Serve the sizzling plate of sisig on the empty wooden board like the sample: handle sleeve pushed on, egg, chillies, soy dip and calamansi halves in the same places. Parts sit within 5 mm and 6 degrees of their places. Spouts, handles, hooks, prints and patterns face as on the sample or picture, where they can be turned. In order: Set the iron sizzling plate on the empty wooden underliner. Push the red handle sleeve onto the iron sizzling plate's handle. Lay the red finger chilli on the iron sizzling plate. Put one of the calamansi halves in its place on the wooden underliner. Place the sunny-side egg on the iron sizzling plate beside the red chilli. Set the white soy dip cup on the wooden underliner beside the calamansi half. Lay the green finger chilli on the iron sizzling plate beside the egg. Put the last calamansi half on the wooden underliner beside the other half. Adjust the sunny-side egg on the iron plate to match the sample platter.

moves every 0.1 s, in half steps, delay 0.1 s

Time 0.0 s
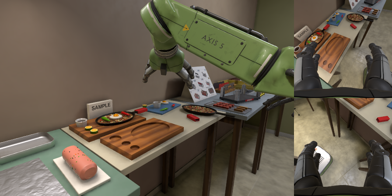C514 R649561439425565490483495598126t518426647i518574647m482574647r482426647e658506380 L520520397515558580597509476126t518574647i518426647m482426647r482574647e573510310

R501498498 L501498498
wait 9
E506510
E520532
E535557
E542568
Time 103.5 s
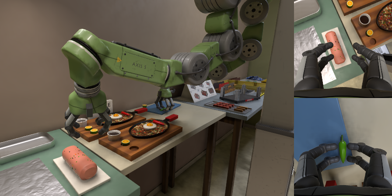C514 R531590531500600500564500423020t518481630i518517630m482517630r482483630e598522492 L459556376482586547593500536049t518533647i518467647m482467647r482533646e534512389

Rt500504501i500496501m500496501r500504501
Rt500504500i500496500m500495500r500505500
Rt500500499i500499499m500499499r500501499
Rt500502498i500496497m500497497r500504497
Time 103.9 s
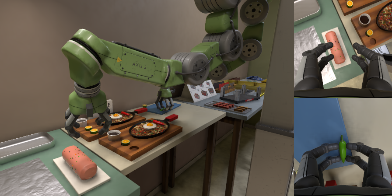C514 R531590531500600500564500423014t518484631i518514631m482513631r482487631e598522492 L459556376482586547593500536049t518533647i518467647m482467647r482533646e534512389

Rt500504497i500493496m500494496r500506496
Ri500492496m500493496r500507496
R503496499i500493497m500494497
R503486499r500506497
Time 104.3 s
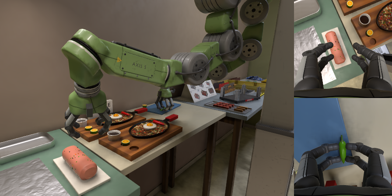C514 R531590531500600500564500423012t518485630i518513629m482512629r482488630e598522492 L459556376482586547593500536049t518533647i518467647m482467647r482533646e534512389

R502474496
R495460482500498500500
R489450463500494500500
R478454436500484500500
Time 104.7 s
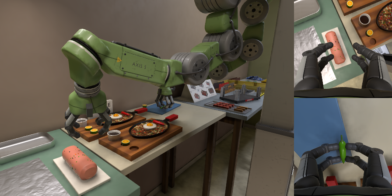C514 R531587530500600500564500423012t518485630i518513629m482512629r482488629e598521491 L459556376482586547593500536049t518533647i518467647m482467647r482533646e534512389

R470464412498472499500
R465474403498456499500
R465484403500442500500
R467490404500436500500
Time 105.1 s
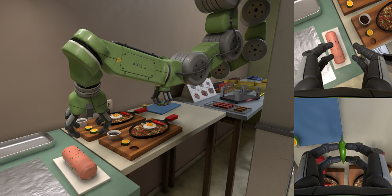C514 R524577512500600500579500438012t518485630i518513629m482512629r482488629e597519486 L459556376482586547593500536049t518533647i518467647m482467647r482533646e534512389

R467490404497438501500
R467492404497438501500
R468494406497436501500
R468494406497436501500
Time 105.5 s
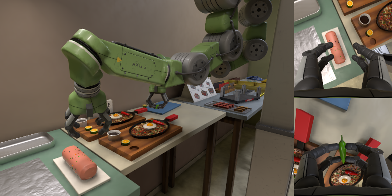C514 R516575491500600500598500481012t518485630i518513629m482512629r482488629e593517480 L459556376482586547593500536049t518533647i518467647m482467647r482533646e534512389

R467492404499438502500
R467492404499438502500
R467494404499438502500
R467494404497436501500
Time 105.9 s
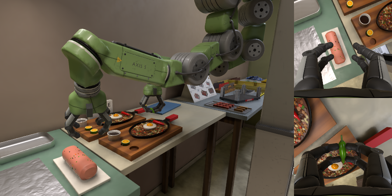C514 R509574470500600500596500528012t518485630i518513629m482512629r482488629e586514474 L459556376482586547593500536049t518533647i518467647m482467647r482533646e534512389

R467496404498438499500
R466500401499446502500
R467506404499458502500
R474514418499474502500
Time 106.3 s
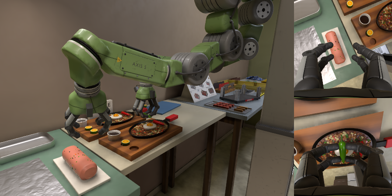C514 R501574449501600500574499567012t518485630i518513629m482512629r482488629e576509465 L459556376482587547593500536049t518533647i518467647m482467647r482533646e534512389

R479518438499488502500
R489518463
R497514487
R503508499
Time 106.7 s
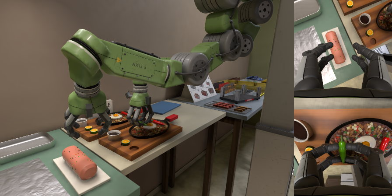C514 R496578435501600501564499577012t518485630i518513629m482512629r482488629e569505458 L459556376482586547593500536049t518533647i518467647m482467647r482533646e535512389

R504504502
hold
hold
hold
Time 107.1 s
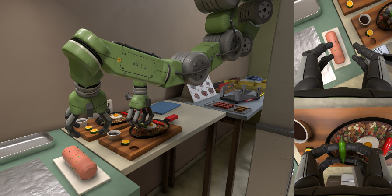C514 R496579435500600500565500576012t518485630i518513629m482512629r482488629e569506458 L459556376482586547593500536049t518533647i518467647m482467647r482533646e535512389

R502504501504502497500
R502510501508502493500
R502510501511502492500
R502508501511504492500
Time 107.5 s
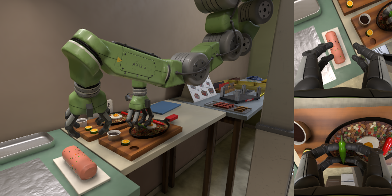C514 R496580435502600502565497576012t518485630i518513629m482512629r482488629e566504457 L459556376482586547593500536049t518533647i518467647m482467647r482533646e534512389

R502510501508504493500
R503510499
R504508500
R504506500502500501500
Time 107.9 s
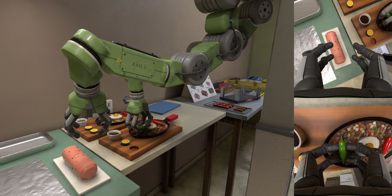C514 R496583435508599508567488574012t518485630i518513629m482512629r482488629e561499454 L459556376482586547593500536049t518533647i518467647m482467647r482533646e535512389

R504504502
R504502502
hold
hold
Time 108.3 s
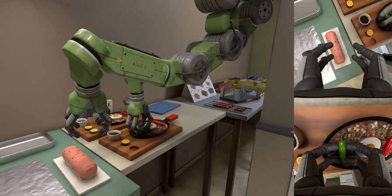C514 R496585435508599509567488574012t518485630i518513629m482512629r482488629e561499454 L459556376482586547593500536049t518533647i518467647m482467647r482533646e535512389

Rt500502499i500497498m500497499r500503499
R504498500t500499500i500499500m500499500r500501500
Ri500501500m500501500r500499500
Rt500498500i500502500m500502500r500498500
Rt500498500i500502500m500502500r500498500
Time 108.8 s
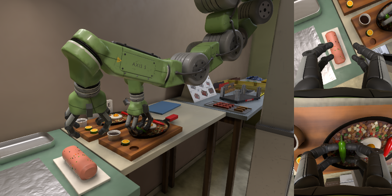C514 R496585435508599509567488574014t518484630i518513630m482513630r482487630e561499454 L459556376482586547593500536049t518533647i518467647m482467647r482533646e535512389

R503494499t500497500i500503500m500503500r500497500
R504478500t500492501i500509500m500509500r500491500
R504460506t500491501i500511500m500512500r500488500
R506448529498504499500
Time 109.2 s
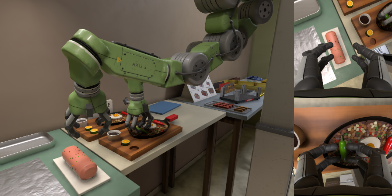C514 R496584435508599509567488574019t518481630i518516630m482515630r482484630e561499454 L459556376482586547593500536049t518533647i518467647m482467647r482533646e534512389

R505444558498512499500
R507458581495530497500i500502501m500503501
R504474591492548494500
R504488587492560494500
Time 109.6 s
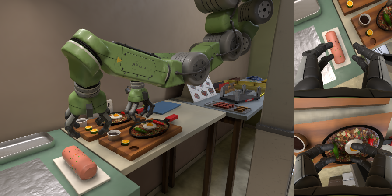C514 R496573445509599506574490566038t518473631i518526630m482526630r482474630e565500461 L459556376482586547593500536049t518533647i518467647m482467647r482533646e534512389

R504492573491562496500e501504547
R506496565490562497500e507508546
R503494562489562499500e512512544
R506498561488564501500e517520542
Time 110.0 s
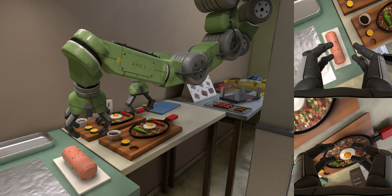C514 R496571460512599495594490533038t518473631i518527631m482527631r482473630e566502472 L459556376482586547593500536049t518533647i518467647m482467647r482533646e534512389

R507498562490564502500
R507498563489562504500
R505500563491562505500
R506500561491562505500
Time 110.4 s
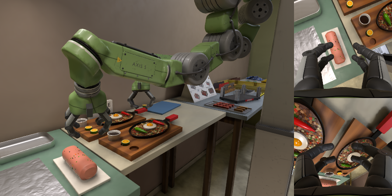C514 R497571475504598481598492481038t518473631i518527631m482527631r482473630e571507481 L459556376482586547593500536049t518533647i518467647m482467647r482533646e534512389

R507500559492562507500
R507498559494562508500
R507498559494562508500
R507498559493564510500
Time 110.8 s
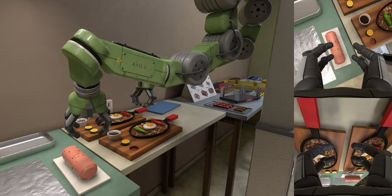C514 R497571486491597476583494444038t518473631i518527631m482527631r482473630e579513486 L459556376482586547593500536049t518533647i518467647m482467647r482533646e534512389

R507500559495564511500
R507500559497564510500
R506500556499562511500
R506500556499562511500
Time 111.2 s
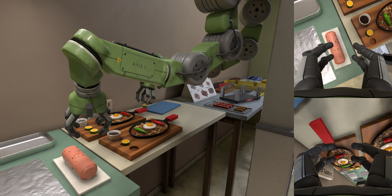C514 R497570499474594480549495413038t518473631i518527631m482527631r482473630e588519489 L459556376482586547593500536049t518533647i518467647m482467647r482533646e534512389

R506500556501564512500
R506498556504564511500
R504498555504562511500
R505500558504564511500
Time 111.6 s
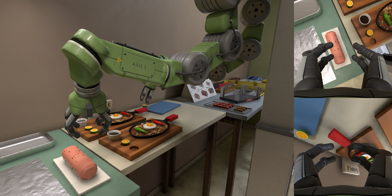C514 R497571512461592496504497400038t518473631i518527631m482527631r482473630e594523488 L459556376482586547593500536049t518533647i518467647m482467647r482533646e534512389

R503500562505564509500
R504502573507562508500
R503502584507556508500
R505504580504538504500
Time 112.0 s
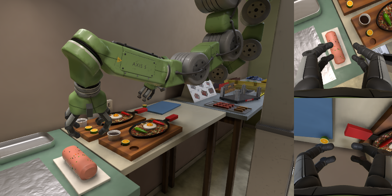C514 R497571528458588521453499412038t518473631i518527631m482527631r482473630e595525488 L459556376482586547593500536049t518533647i518467647m482467647r482533646e534512389

R504504569504520502500
R504504546502508501500
R504502524
R504502511
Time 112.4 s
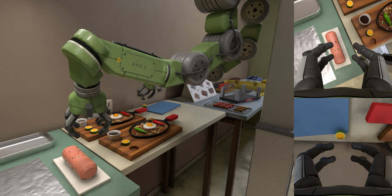C514 R498572543461587530437499422038t518473631i518527631m482527631r482473630e592524492 L459556376482586547593500536049t518533647i518467647m482467647r482533646e534512389

hold
hold
hold
hold
